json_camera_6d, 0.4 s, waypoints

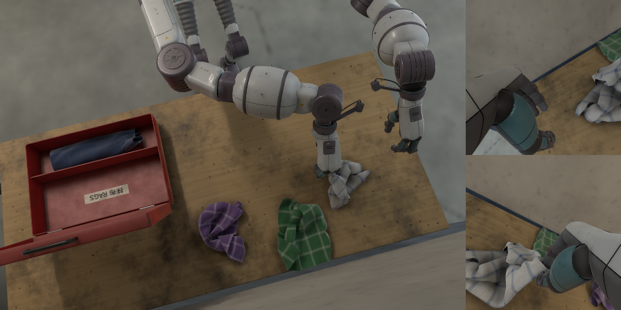R 287 34 1109, 3 30 95, 5 95 -30, 0, tips 21 51 154, 29 67 156, 4 59 153. L 507 -56 1097, 4 30 95, -31 -90 30, 40, tips 22 -28 153, 30 -88 155, 6 -88 154. Base. Camera 2020, -4 -29 -96
{"right": {"position": [0.287, 0.034, 1.109], "rotation": [0.998, -0.055, -0.011, 0.050, 0.953, -0.298], "gripper": 0.000, "thumb": [0.021, 0.051, 0.154], "index": [0.029, 0.067, 0.156], "middle": [0.004, 0.059, 0.153]}, "left": {"position": [0.507, -0.056, 1.097], "rotation": [-0.949, 0.311, -0.054, -0.313, -0.902, 0.298], "gripper": 0.040, "thumb": [0.022, -0.028, 0.153], "index": [0.030, -0.088, 0.155], "middle": [0.006, -0.088, 0.154]}, "base": [0.000, 0.000, 0.000]}

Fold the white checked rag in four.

{"right": {"position": [0.250, -0.013, 1.048], "rotation": [0.992, -0.123, 0.011, 0.121, 0.949, -0.290], "gripper": 0.000, "thumb": [0.025, 0.085, 0.138], "index": [0.028, 0.042, 0.145], "middle": [0.007, 0.051, 0.149]}, "left": {"position": [0.493, -0.086, 1.100], "rotation": [-0.972, 0.232, -0.030, -0.231, -0.926, 0.299], "gripper": 0.040, "thumb": [0.022, -0.028, 0.153], "index": [0.030, -0.089, 0.154], "middle": [0.006, -0.088, 0.154]}, "base": [0.000, 0.000, 0.000]}
